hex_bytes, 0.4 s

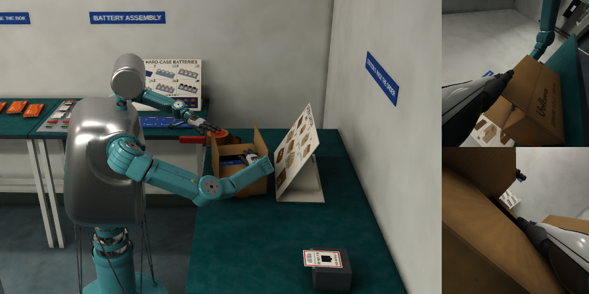R 112 1024 1806, -5 89 44, -11 -45 89, 30, tips 55 104 74, 27 144 96, 5 154 101. L -64 940 1951, 53 79 -32, -47 59 66, 31, tips 56 -104 74, 26 -147 93, 4 -154 102. Base. Camera 1066, -1 45 90, 100 1 0

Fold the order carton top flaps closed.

800800800800800800B558008008008007F580F8008008006A27999497618D0792B0E80080080080E7F87FA800800800800800800
